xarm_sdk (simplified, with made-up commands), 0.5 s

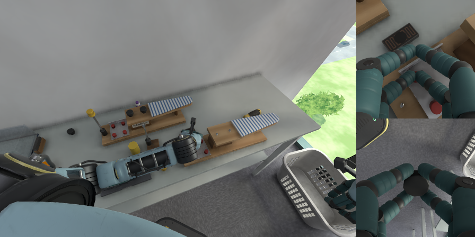R 365 -338 997, -2 0 -100, 85 -53 -1, 4, tips 19 -10 130, 19 10 130, -19 14 129, -19 -10 130. L 477 113 883, 67 8 -74, 13 -99 0, 0, tips 19 6 131, 19 -7 131, -19 -7 131, -19 6 130. Base. Head 23 52. Camera 122 28 1469, 57 24 -79, 39 -92 0
right.set_servo_cartesian([364.8, -337.7, 996.7, -179.4, 0.6, 58.0])
right.set_gripper_position(29)
right.move_thumb(18.7, -9.7, 129.9)
right.move_index(18.6, 10.3, 130.4)
right.move_middle(-18.6, 13.9, 129.5)
right.move_ring(-18.6, -10.5, 130.1)
left.set_servo_cartesian([476.6, 112.7, 883.4, 179.7, -42.7, 7.4])
left.set_gripper_position(0)
left.move_thumb(18.7, 6.2, 130.9)
left.move_index(18.6, -6.7, 130.9)
left.move_middle(-18.6, -6.7, 130.6)
left.move_ring(-18.6, 6.3, 130.3)
base.move(0.0, 0.0, 0.0)
head.move(23.0, 51.7)

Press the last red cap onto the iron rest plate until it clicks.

right.set_servo_cartesian([439.8, -219.5, 997.0, -179.9, 0.5, 45.6])
right.set_gripper_position(0)
right.move_thumb(18.1, -4.7, 128.1)
right.move_index(19.6, -3.4, 124.2)
right.move_middle(-17.6, 9.3, 128.5)
right.move_ring(-17.6, -2.5, 126.7)
left.set_servo_cartesian([477.2, 112.7, 912.8, 179.8, -42.7, 7.3])
left.move_thumb(18.7, 3.5, 129.9)
left.move_index(18.6, -2.6, 129.0)
left.move_middle(-18.6, -2.9, 129.4)
left.move_ring(-18.6, 3.0, 129.0)
